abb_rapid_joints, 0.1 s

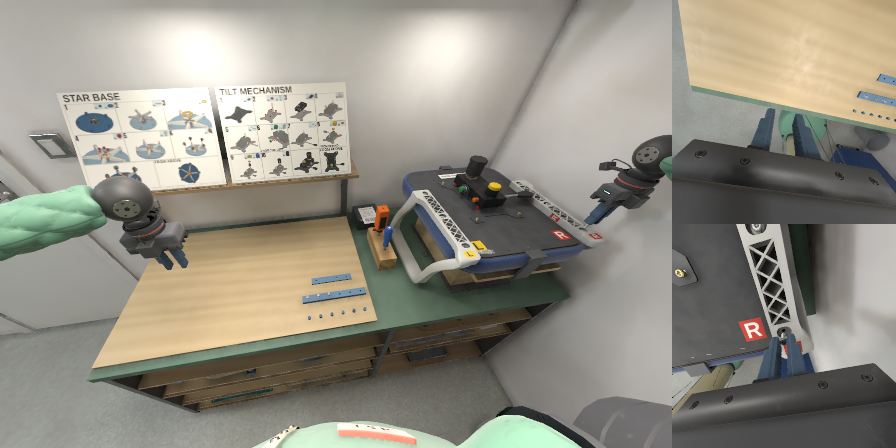R joints 110 96 -110 95 88 -89 -4, 560 -829 1082, 0 0 -100, 6 -100 0, 10. L joints 83 78 -89 134 85 -87 60, 535 369 1060, 0 0 -100, 6 -100 0, 26. Torso joints 770. Base. Head -6 43. Camera 141 -11 1534, 72 -7 -69, -10 -100 0
T_ROB_R: MoveAbsJ [109.6,95.9,-110.2,94.9,87.9,-89.3,-4.3], vmax, fine, tool0;
T_ROB_R: g_MoveTo 9.5;
T_ROB_L: MoveAbsJ [83.5,77.7,-89.5,133.7,84.7,-86.7,59.7], vmax, fine, tool0;
T_ROB_L: g_MoveTo 25.9;
Set_torso [769.8];
Set_base [0.0,0.0,0.0];
Set_head [-5.7,42.9];

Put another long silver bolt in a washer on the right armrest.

T_ROB_R: MoveAbsJ [108.8,95.9,-110.6,94.9,87.8,-88.0,-4.3], vmax, fine, tool0;
T_ROB_R: g_MoveTo 0.0;
